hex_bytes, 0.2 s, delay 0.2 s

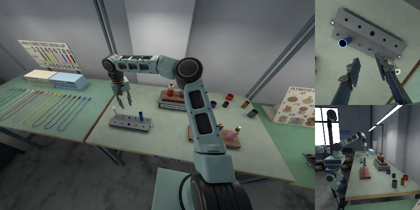R -208 512 471, 1 100 -1, -85 0 -53, 40. Base. Head 10 48. Camera 1553, 0 74 67, 100 0 0

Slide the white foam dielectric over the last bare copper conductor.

68296281A800800800B60800800800800800
